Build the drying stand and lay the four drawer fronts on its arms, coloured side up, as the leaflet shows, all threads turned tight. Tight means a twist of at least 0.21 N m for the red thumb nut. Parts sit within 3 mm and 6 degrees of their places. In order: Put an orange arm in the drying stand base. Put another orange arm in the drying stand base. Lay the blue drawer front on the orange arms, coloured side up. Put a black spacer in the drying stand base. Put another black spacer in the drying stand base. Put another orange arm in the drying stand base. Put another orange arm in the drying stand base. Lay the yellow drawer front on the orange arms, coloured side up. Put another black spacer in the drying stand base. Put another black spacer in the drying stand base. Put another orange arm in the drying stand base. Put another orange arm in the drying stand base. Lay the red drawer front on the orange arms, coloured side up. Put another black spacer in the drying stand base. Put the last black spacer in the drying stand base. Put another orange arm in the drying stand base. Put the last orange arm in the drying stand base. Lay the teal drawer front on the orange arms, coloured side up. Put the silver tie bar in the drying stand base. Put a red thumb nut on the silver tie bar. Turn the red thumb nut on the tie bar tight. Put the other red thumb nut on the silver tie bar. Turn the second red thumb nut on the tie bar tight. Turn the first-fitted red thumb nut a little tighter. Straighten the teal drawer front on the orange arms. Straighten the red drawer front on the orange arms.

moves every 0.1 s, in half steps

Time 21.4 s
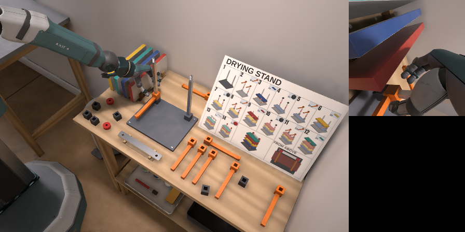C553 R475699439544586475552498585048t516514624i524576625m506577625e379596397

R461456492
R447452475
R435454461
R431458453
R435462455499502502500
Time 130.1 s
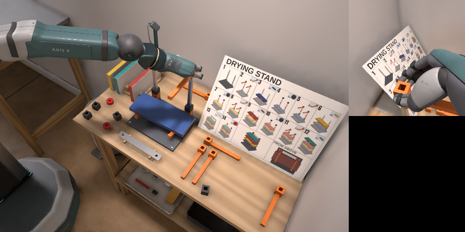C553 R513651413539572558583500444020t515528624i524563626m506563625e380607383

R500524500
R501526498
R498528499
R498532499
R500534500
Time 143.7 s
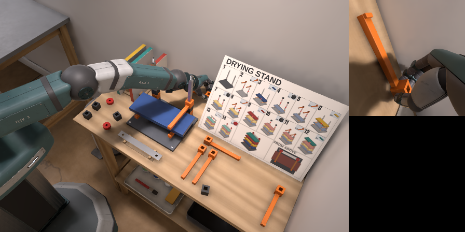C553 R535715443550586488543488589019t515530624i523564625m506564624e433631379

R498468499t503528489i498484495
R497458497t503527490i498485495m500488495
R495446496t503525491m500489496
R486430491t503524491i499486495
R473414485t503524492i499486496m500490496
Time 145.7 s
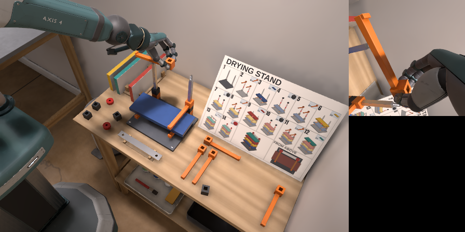C553 R494648419549586486540491591019t515529624i524564625m506564625e395561353

R440592465
R444594466497498501500
R448590468497498503500
R453580471
R459566478
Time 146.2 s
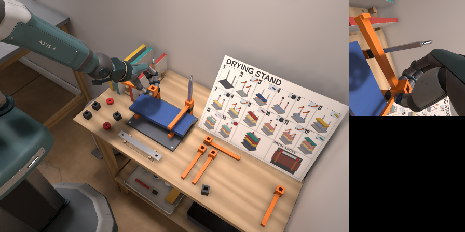C553 R478673409549586486539494592019t515529624i524564625m506564625e396562355

R472544484
R486522491
hold
hold
hold
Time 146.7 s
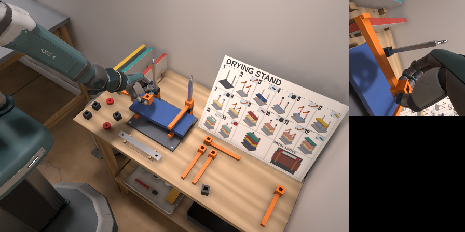C553 R474679407548586486539494592019t515529624i524564625m506564625e397563356

R483498520500494500500
R464498538500488500500
R448498554500484500500
R439500564500482500500
R432502570500480500500
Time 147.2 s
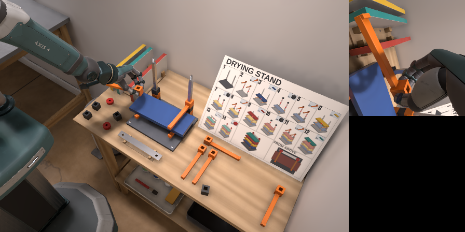C553 R465679417550586491529494596019t515529624i524564625m506564625e394563358

R432500572500480500500
R435500567500480500500
R439500562500482500500
R449500552499486502500
R458500543501488503500
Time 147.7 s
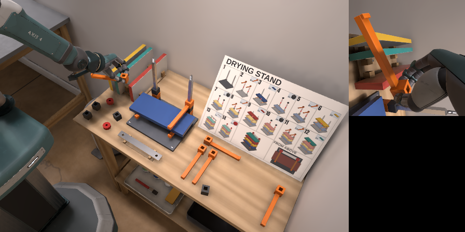C553 R449679434550586499512494599019t515529624i524564625m506564625e389563364

R474500527
hold
hold
hold
B500500496
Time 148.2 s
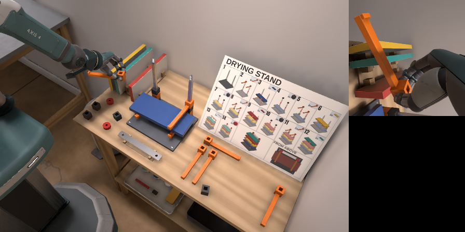C553 R447679437550587500510494599019t515529624i524564625m506564625e388563365

B500500485
B500500467
R501498496 B500500450
B500500438
R500500498t504523492i498487496 B500500431
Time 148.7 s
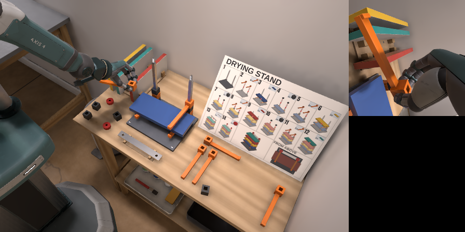C553 R458679423550587494523494597019t515529624i524564625m506564625e391563359

B500500428
B500500430
B500500437
B500500449
B500500463
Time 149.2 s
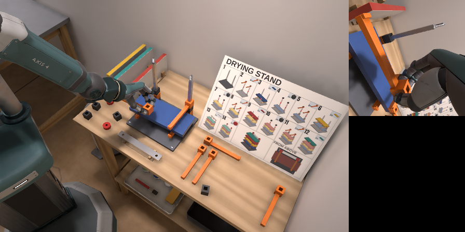C553 R476679394547587482546494589020t516529624i524564626m506564624e395563350

B500500480
R500498502 B502500494
R498498502 B508500501
B516500501
B525500501
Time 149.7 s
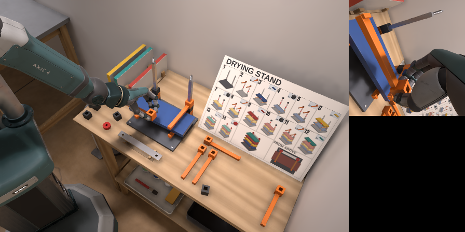C553 R479679388546587481548494588020t516529624i524564626m506564624e397563345

R502500498 B533500500
B541500500
B547500500
B554500500
B560500499
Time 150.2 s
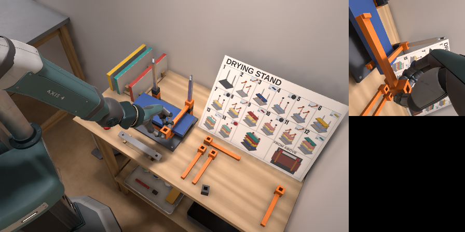C553 R492679369546587481548494588020t516529624i524564626m506564624e409563328

B565500499
B568500499
B571500500
B573500499
B575500499
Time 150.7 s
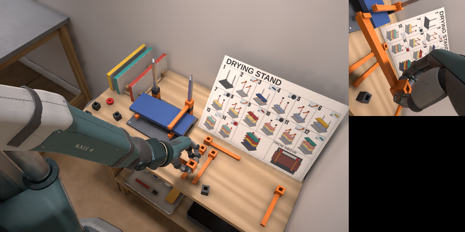C553 R513679338546587481548494587020t516529624i524564626m506564624e429563298

B575500499
B574500500
B572500500
B569500500
B566500499
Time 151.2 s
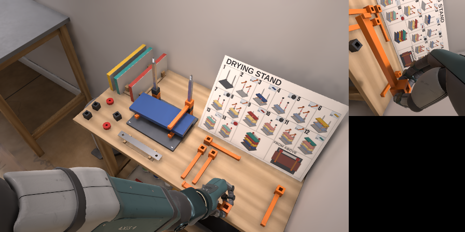C553 R532679310546587481548494587020t516529624i524564626m506564624e450563267

B561500499
B555500499
B549500500
B543500500
B536500500
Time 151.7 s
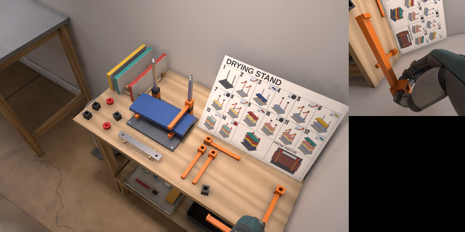C553 R549679285546587481548494587020t516529624i524564626m506564624e466563243

B528500500
B519500500
B510500500
B503500503
B500500514
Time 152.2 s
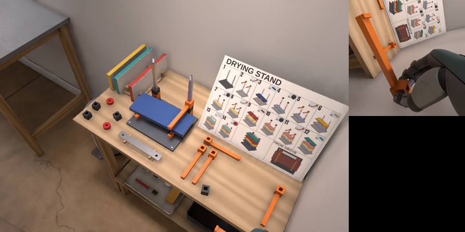C553 R552679280546587481548494588020t516529624i524564626m506564624e471563236

B500500532
R500500500 B500500549
R498500502 B500500561
Rt502523493 B500500569
R498500502500498498500 B500500572
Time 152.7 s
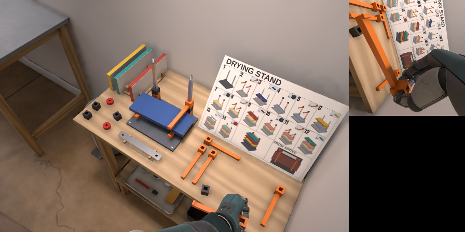C553 R539679304549587491529494595020t515529624i524564626m506564624e468563244

B500500569
B500500561
R500498498t503521493i499488496m499491497 B500500548
Rm499492497 B500500533
R501500498499500502500t502520493i498489496 B500500515
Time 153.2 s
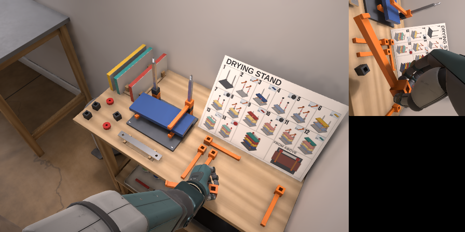C553 R524679323551586500511494599020t515529624i525564625m506564625e464563252

R501500498
hold
Rt503522492i498488496
R500500500t503524491i499487496m500491496
Rm500490496
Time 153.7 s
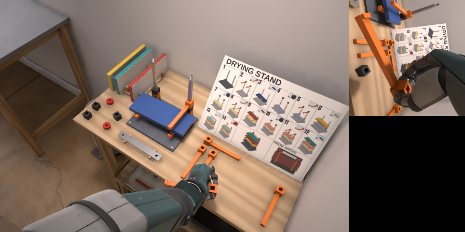C553 R524679323550586499512494599019t515529624i524564625m506564624e464563252

R500500500500500500500t503525491i498487496
hold
hold
R523514507500504500500
R549530517502506501500
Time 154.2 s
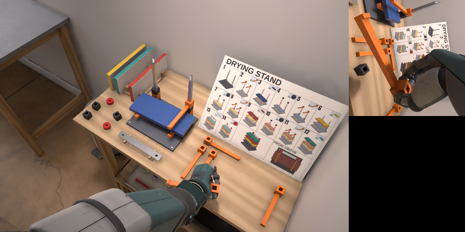C553 R526679323550586499513494599019t515529624i524564625m506564624e465564253

R572544524502510501500t503524492
R582550527502510501500
R585552529504510501500
R587554529504510499500
R587554529504510499500
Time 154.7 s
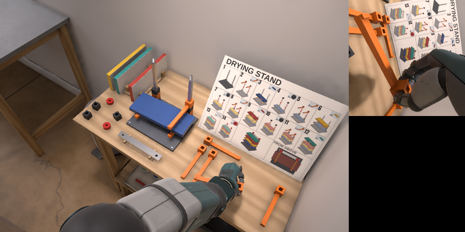C553 R546692330549587496522492597019t515529624i524564625m506564624e480578264

R586554527504510499500
R576552526504508499500
R564552522503506499500t503523492i498488496m500491497
R543548516503504499500
R527546508
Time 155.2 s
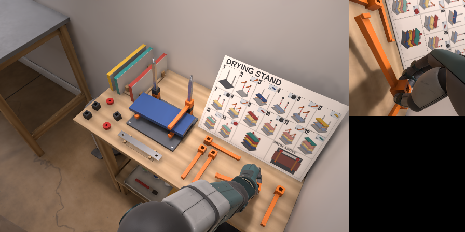C553 R565707336549587495528490595020t515529624i524564625m506564625e492595270

R511540504
R504532501500500500500
R500524500
R500520500
R500516500
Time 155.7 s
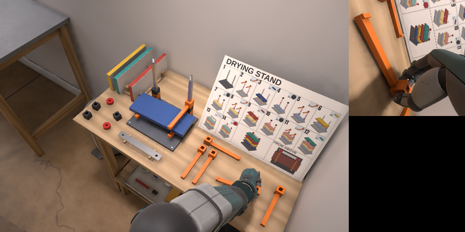C553 R566715337549587495528490595020t515529624i524564625m506564625e494601272

R500512500
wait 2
Rt502517495i499491498m499493498
Rt501506498i500497499m500498499
Rt500499500i500501500m500501500
Rt500497500i500503500m500503500
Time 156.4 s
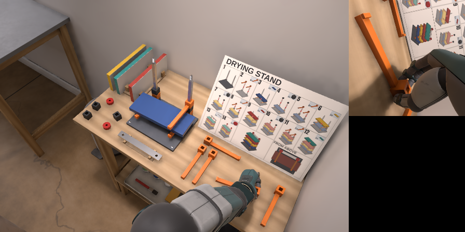C553 R566716337549587495528490595022t515528624i524565626m506565625e495602273

Rt500495500i500505500m500505500
Rt500488500i500512500m500513500
Rt500490500i500510500m500510500
Rt500494500m500505500
Ri500501500m500501500
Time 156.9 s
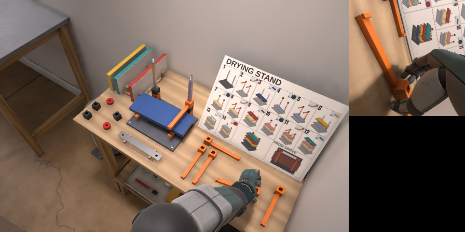C553 R566716337549587495528490595045t515516624i524577626m506577625e495603273

hold
R500498500
R500486500
R498472499
R496460499
R492454498
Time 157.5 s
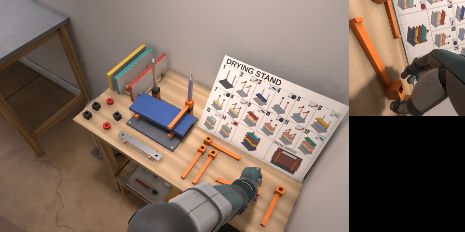C553 R566712337549587495528490595046t515516624i524577626m506577625e493599272

R472450496500498500500
R449448490500496500500
R423452486500492500500
R405458483500490500500
R397462483500488500500
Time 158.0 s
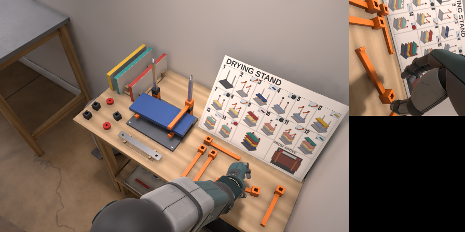C553 R553700335550587497524489596046t515516624i524577626m506577625e484584268

R397462483499488502500
R397460483499488502500
R396460484499486502500
R394460484500486500500
R397462483499484502500
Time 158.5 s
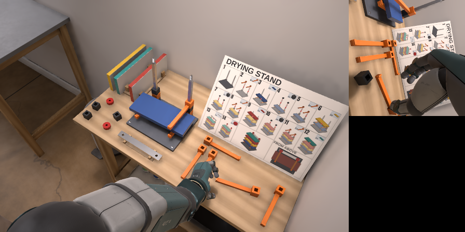C553 R524688330550587504512489599046t515516624i524577626m506577625e469570261

R398464483499484502500
R406466485499484502500
R420470488500486500500
R436476491499488502500
R461486496
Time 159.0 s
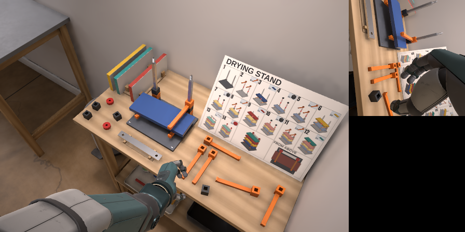C553 R504681326549587509500489599046t515516624i524577626m506577625e457561252

R484496499
hold
hold
hold
hold
B500500496
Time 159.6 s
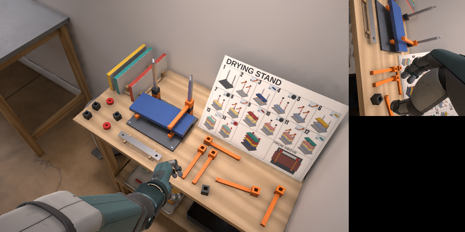C553 R500679326548587510499490599046t515516624i524577626m506577625e456560251

B500500486
B500500471
R502500499 B500500456
B500500443
B500500433
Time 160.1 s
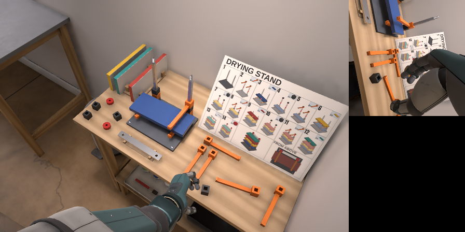C553 R513680315549587503513490599046t515516624i524577626m506577625e458560248

B500500427
R500498498 B500500424
B500500424
B500500429
B500500437
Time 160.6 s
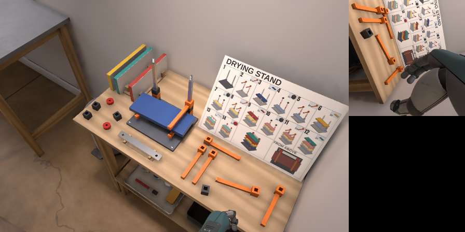C553 R533679289548587490538490592046t515516624i524577626m506577625e462560238

R500500500 B500500447
B500500460
R500500500 B500500475
R500500502 B499500489
R498500502 B494500498
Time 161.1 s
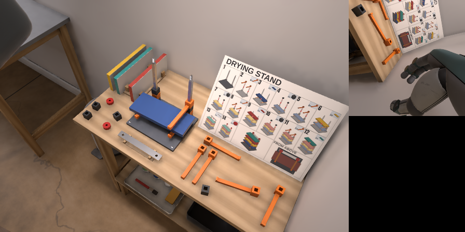C553 R539679277547587485548489587046t515516624i524577626m506577625e463560234

B486500501
B475500501
B465500501
B456500501
B448500500
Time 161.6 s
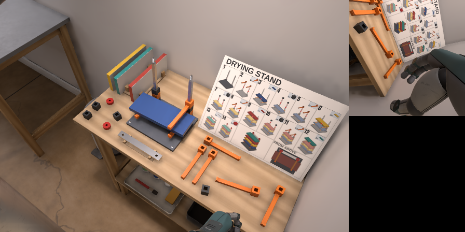C553 R531679292547587485547489587046t515516624i524577626m506577625e457560246

B441500500
B435500500
B431500500
R500500500 B429500500
B428500500
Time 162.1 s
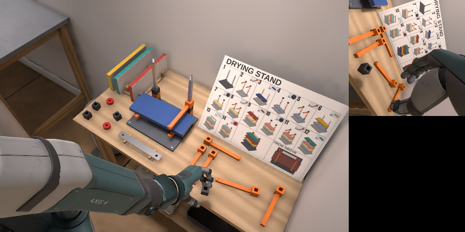C553 R516679323547587485547490587046t515516624i524577626m506577625e442560276

B428500500
B430500499
B434500500
B439500500
B444500500
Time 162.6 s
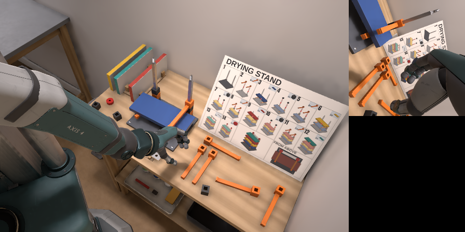C553 R500679354547587485547490587046t515516624i524577626m506577625e426560308

B451500500
B461500500
B470500500
B479500500
B490500500
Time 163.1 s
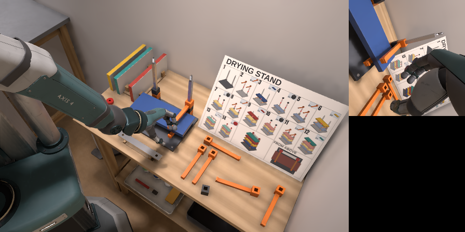C553 R493679369547587485547490587046t515516624i524577626m506577625e418560325

B497500505
B501500516
B501500532
R499500504 B500500547
R498500502 B499500559
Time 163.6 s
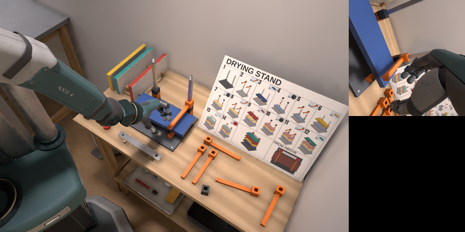C553 R487680381548587490538489592046t515516624i524577626m506577625e417560328

B500500568
B500500574
B500500577
B500500575
B500500570
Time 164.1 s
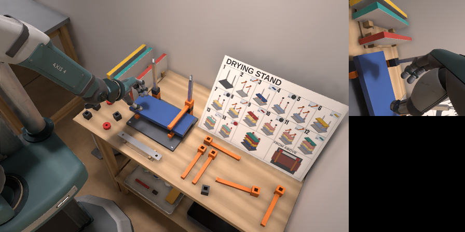C553 R467680407549587503513490599046t515516624i524577626m506577625e413560338

B500500562
B500500552
B500500538
B500500523
hold
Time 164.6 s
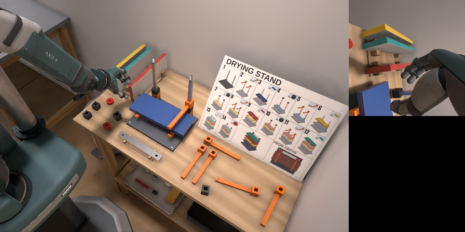C553 R454679418548587510499490599046t515516624i524577626m506577625e410560343

R503500499
hold
hold
hold
R526500479503514505500
